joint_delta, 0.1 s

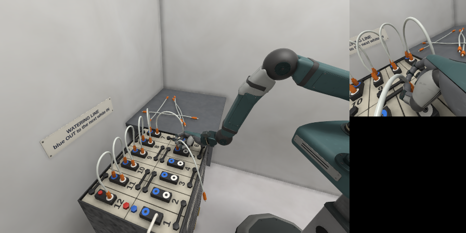R joints -67 67 99 -53 71, 291 626 909, -26 84 -48, 95 30 1, 0, tips 18 39 105, 22 57 107, 6 45 65. Torso joints 745. Base. Camera -321 678 1479, 84 -7 -54, -8 -100 -1

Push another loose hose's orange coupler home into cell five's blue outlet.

R498521486503502500t501514493i500486492m500500501 T499 B500500500
